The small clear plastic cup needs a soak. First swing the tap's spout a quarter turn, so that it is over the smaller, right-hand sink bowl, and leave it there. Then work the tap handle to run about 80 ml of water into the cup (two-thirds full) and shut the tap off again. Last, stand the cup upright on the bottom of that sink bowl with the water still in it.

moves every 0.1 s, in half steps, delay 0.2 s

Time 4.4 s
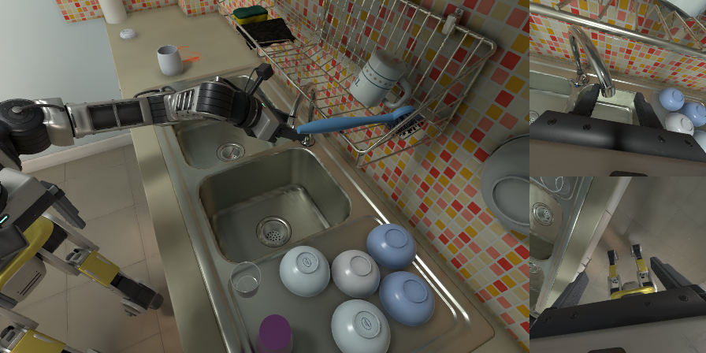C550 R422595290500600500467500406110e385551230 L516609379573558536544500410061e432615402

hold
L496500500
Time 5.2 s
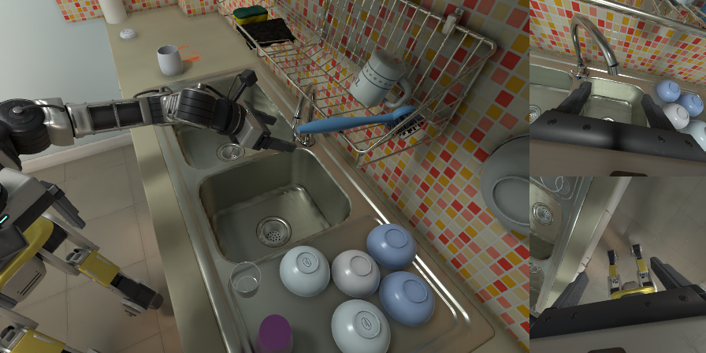C550 R422595291500600500467500406110e385551230 L503610371574558533541500409090e430616405

L462542411500530516500
L470544411500532518500
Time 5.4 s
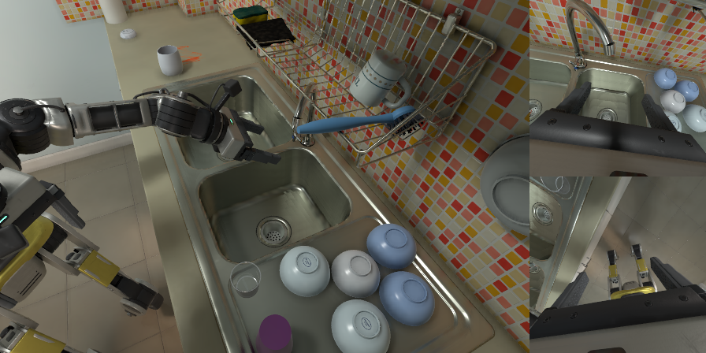C550 R422595291500600500467500406110e385551230 L497614363574561527532502405090e430618404

L474544411500534518500
L474544411500534518500
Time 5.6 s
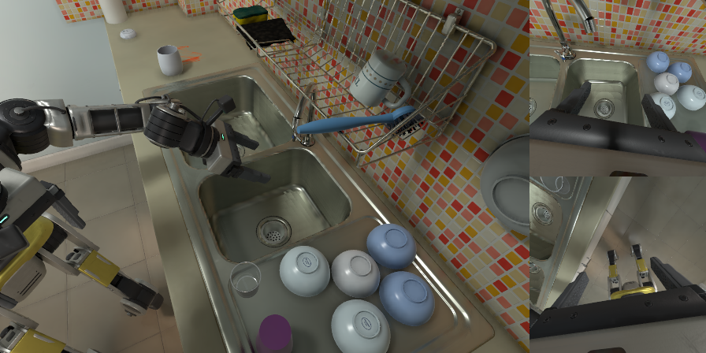C550 R422595291500600500467500406110e385551230 L494618353573566518521503402090e431620401

L472544413500534518500
L472542413500532518500e511516468
